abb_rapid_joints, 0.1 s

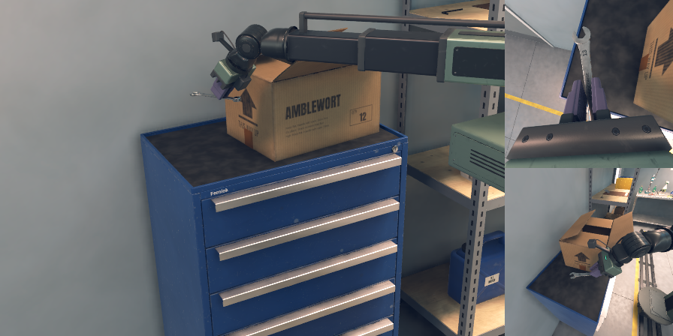R joints -38 151 151 -12 -51 18, 714 477 230, 59 26 -76, 40 -92 0, 12. Torso joints 860. Camera -801 1096 730, 83 -38 -40, -44 -90 -5
MoveAbsJ [-37.8,151.5,151.5,-11.9,-51.4,18.2], vmax, fine, tool0;
g_MoveTo 12.1;
Set_torso [859.9];

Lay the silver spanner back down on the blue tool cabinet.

MoveAbsJ [-37.8,150.1,150.1,-12.4,-50.4,18.6], vmax, fine, tool0;
g_MoveTo 0.8;
Set_torso [832.1];
